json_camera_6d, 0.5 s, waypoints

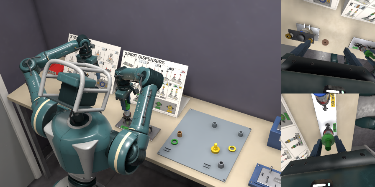R -77 63 1774, 7 78 63, -45 58 -68, 41. L -284 -109 1862, 7 78 62, 85 28 -45, 110. Base. Camera 2175, -7 -78 -62
{"right": {"position": [-0.077, 0.063, 1.774], "rotation": [0.891, 0.236, -0.387, -0.448, 0.583, -0.678], "gripper": 0.041}, "left": {"position": [-0.284, -0.109, 1.862], "rotation": [0.528, -0.561, 0.638, 0.846, 0.282, -0.452], "gripper": 0.110}, "base": [0.000, 0.000, 0.000]}

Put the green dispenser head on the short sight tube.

{"right": {"position": [-0.077, 0.065, 1.775], "rotation": [0.873, 0.257, -0.415, -0.484, 0.570, -0.664], "gripper": 0.053}, "left": {"position": [-0.283, -0.109, 1.862], "rotation": [0.528, -0.561, 0.638, 0.846, 0.282, -0.452], "gripper": 0.110}, "base": [0.000, 0.001, 0.001]}
